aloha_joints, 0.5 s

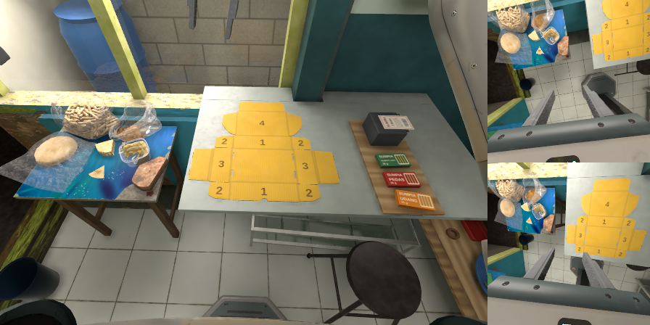R joints 114 -1 -99 51 -55 90 -123, 681 100 474, -6 21 -97, -9 -97 -21, 71. L joints 152 65 -127 105 118 -103 34, 471 453 514, 2 -1 -100, -3 -100 1, 71. Torso joints 838. Base. Head 2 53. Camera 127 7 704, 60 2 -80, 3 -100 0
[2.660, 1.130, -2.218, 1.836, 2.055, -1.797, 0.587, 0.56, 1.986, -0.011, -1.734, 0.897, -0.964, 1.564, -2.146, 0.55, 0.838, 0.000, 0.000, 0.000, 0.033, 0.927]

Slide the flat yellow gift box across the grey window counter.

[2.418, 1.113, -2.153, 1.947, 1.928, -1.511, 0.563, 0.00, 1.663, 0.189, -1.484, 1.070, -0.699, 0.979, -1.758, 0.00, 0.837, 0.000, 0.000, 0.000, 0.035, 0.924]
